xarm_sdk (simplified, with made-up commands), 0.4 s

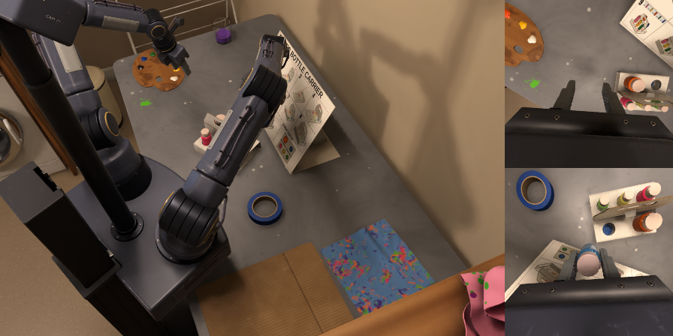R 530 26 204, -26 -1 -96, -1 100 -1, 36. L 468 352 243, 26 3 -97, 11 -99 0, 46. Base. Camera -164 -715 1250, 39 46 -80, 70 -71 -8
right.set_servo_cartesian([529.5, 26.2, 204.3, -179.6, -15.3, -179.3])
right.set_gripper_position(280)
left.set_servo_cartesian([467.5, 352.4, 242.5, -180.0, -15.0, 6.2])
left.set_gripper_position(354)
base.move(0.0, 0.0, 0.0)

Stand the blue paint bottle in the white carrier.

right.set_servo_cartesian([512.5, 90.9, 161.2, -179.9, -15.4, -173.5])
right.set_gripper_position(258)
left.set_servo_cartesian([467.6, 352.5, 242.4, -180.0, -15.0, 6.2])
base.move(-0.1, 0.1, 0.0)
